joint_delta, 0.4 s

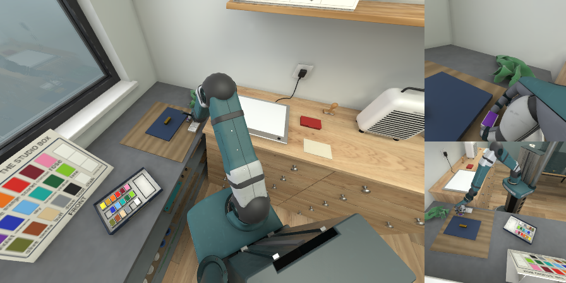R joints 0 44 105 -17 48, 704 36 23, 33 45 -83, 81 -59 0, 15, tips 15 26 124, 15 68 125, 7 43 68. Torso joints 568. Base. Camera 8 146 710, 54 -22 -81, -37 -93 0

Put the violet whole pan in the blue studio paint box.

R500470505525500485t500505499i500494499m500501497
